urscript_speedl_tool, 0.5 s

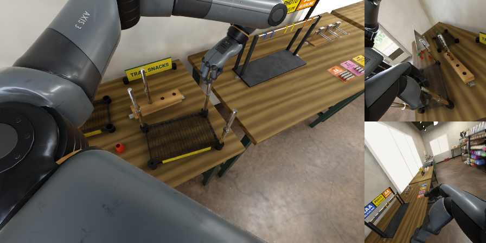R 500 233 134, -26 53 81, 95 0 30, 96, tips 17 -13 122, 29 106 123, 6 107 125, -18 107 121. L 101 405 440, 1 100 2, 82 -2 57, 19, tips 17 -29 123, 25 -64 124, 6 -64 125, -13 -41 60. Base. Camera 643, 0 85 53, 100 0 0

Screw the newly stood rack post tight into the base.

speedl(in_tool([0.000, 0.000, 0.000, 0.00, 0.00, 0.00]), a=5) # right
rq_move(0) # right
set_thumb([0.000, 0.000, 0.000]) # right
set_index([0.000, 0.000, 0.000]) # right
set_middle([0.000, 0.000, 0.000]) # right
set_ring([0.000, 0.000, 0.000]) # right
speedl(in_tool([-0.001, 0.000, 0.001, 0.01, 0.01, -1.03]), a=5) # left
rq_move(209) # left
set_thumb([0.000, -0.005, 0.000]) # left
set_index([0.000, 0.000, 0.000]) # left
set_middle([0.000, 0.005, -0.001]) # left
set_ring([0.000, 0.001, 0.009]) # left
set_base([0.000, 0.000, 0.000])
